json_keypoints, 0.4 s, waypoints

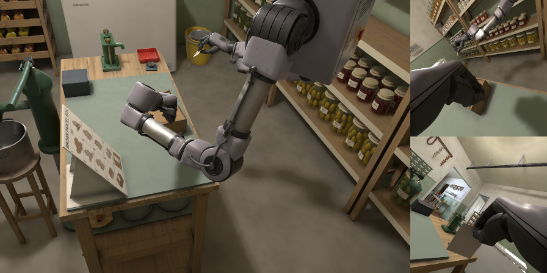R 578 -303 994, 77 17 -61, 60 13 79, 0, tips 14 40 123, 21 50 125, 5 52 125, -12 43 56, -28 40 51. L 380 171 976, -1 -18 -98, -21 96 -17, 0, tips 15 -41 124, 21 -51 126, 5 -49 125, -11 -40 62, -27 -39 56. Base. Camera -210 914 1726, 39 -65 -66, -83 -56 6
{"right": {"points": [485.2, -323.3, 1067.6, 571.6, -304.0, 986.0, 583.6, -301.3, 1001.8], "thumb": [14.3, 40.2, 123.1], "index": [20.7, 50.5, 124.7], "middle": [5.0, 52.3, 124.6], "ring": [-11.8, 43.2, 55.9], "little": [-27.7, 39.9, 51.1]}, "left": {"points": [381.4, 192.3, 1093.7, 377.8, 180.3, 973.9, 382.1, 161.1, 977.4], "thumb": [14.7, -40.7, 124.5], "index": [20.7, -51.1, 125.8], "middle": [5.0, -49.5, 125.0], "ring": [-11.4, -40.5, 61.8], "little": [-27.4, -38.8, 56.0]}, "base": [0.0, 0.0, 0.000]}

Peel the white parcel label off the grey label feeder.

{"right": {"points": [487.0, -324.4, 1068.7, 573.6, -305.3, 987.2, 585.5, -302.6, 1003.0], "thumb": [16.4, 48.7, 120.1], "index": [19.8, 42.2, 121.1], "middle": [5.0, 49.0, 123.1], "ring": [-11.7, 43.3, 56.0], "little": [-27.3, 39.2, 51.6]}, "left": {"points": [383.1, 191.4, 1094.0, 379.7, 179.2, 974.3, 383.9, 160.0, 977.8], "thumb": [15.0, -44.0, 123.5], "index": [20.7, -48.2, 124.8], "middle": [5.0, -48.7, 124.7], "ring": [-11.4, -40.5, 62.2], "little": [-27.1, -38.8, 56.1]}, "base": [-0.9, 0.6, -0.008]}
